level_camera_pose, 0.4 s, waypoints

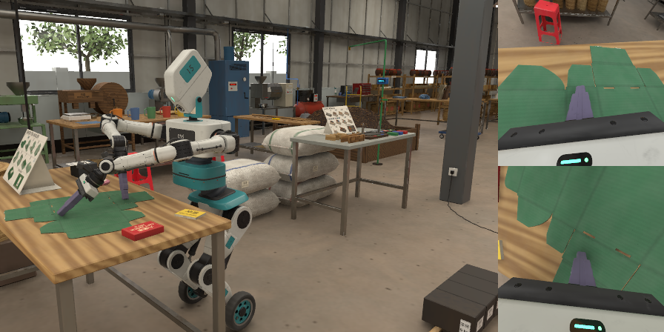R -562 537 1825, 17 92 -35, -72 36 60, 0. L -752 535 1596, -70 68 -21, -51 -27 82, 0. Base. Camera 556, 0 21 98, 100 0 0
R359634706517592465428536560000 L312634649430568479449473582000 B500500500

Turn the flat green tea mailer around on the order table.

R363635704518592465429537560000 L310635651430569480449472582000
